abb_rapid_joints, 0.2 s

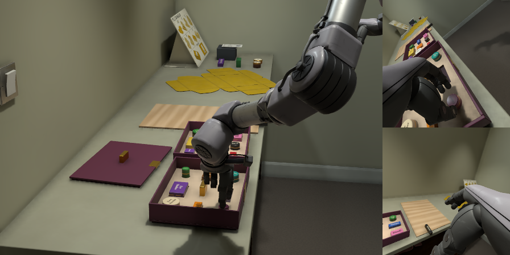R joints -18 10 137 20 -55 21, 431 -227 334, 38 42 -82, 92 -13 36, 96, tips 15 -12 123, 26 105 124, 5 106 125, -16 106 122, -40 102 103. L joints -31 41 99 75 -42 -63, 253 399 56, 0 -1 -100, -68 73 -1, 34, tips 15 -23 124, 23 -72 125, 5 -72 125, -11 -40 65, -27 -38 59. Torso joints 648. Base. Camera -686 1182 676, 76 -55 -33, -59 -81 0
T_ROB_R: MoveAbsJ [-18.1,10.4,136.9,20.0,-55.0,20.9], vmax, fine, tool0;
T_ROB_R: g_MoveTo 96.0;
T_ROB_R: Set_thumb [15.0,-12.1,123.1];
T_ROB_R: Set_index [25.9,105.4,124.4];
T_ROB_R: Set_middle [5.0,106.3,125.3];
T_ROB_R: Set_ring [-16.1,106.2,121.7];
T_ROB_R: Set_little [-39.7,102.0,103.2];
T_ROB_L: MoveAbsJ [-31.4,41.0,99.1,74.8,-41.8,-62.8], vmax, fine, tool0;
T_ROB_L: g_MoveTo 34.0;
T_ROB_L: Set_thumb [14.7,-22.6,124.0];
T_ROB_L: Set_index [22.7,-71.6,125.2];
T_ROB_L: Set_middle [5.0,-71.5,125.0];
T_ROB_L: Set_ring [-11.3,-40.0,65.2];
T_ROB_L: Set_little [-27.1,-37.7,58.6];
Set_torso [648.3];
Set_base [0.0,0.0,0.0];

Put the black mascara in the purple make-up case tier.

T_ROB_R: MoveAbsJ [-18.0,10.7,136.9,20.0,-55.0,21.1], vmax, fine, tool0;
T_ROB_L: MoveAbsJ [-32.6,42.6,105.5,70.2,-42.4,-54.6], vmax, fine, tool0;
T_ROB_L: g_MoveTo 26.4;
T_ROB_L: Set_thumb [15.1,-26.6,123.5];
T_ROB_L: Set_index [22.7,-68.7,124.7];
T_ROB_L: Set_middle [5.0,-69.1,124.5];
T_ROB_L: Set_ring [-11.4,-40.0,64.9];
T_ROB_L: Set_little [-27.3,-37.8,58.8];
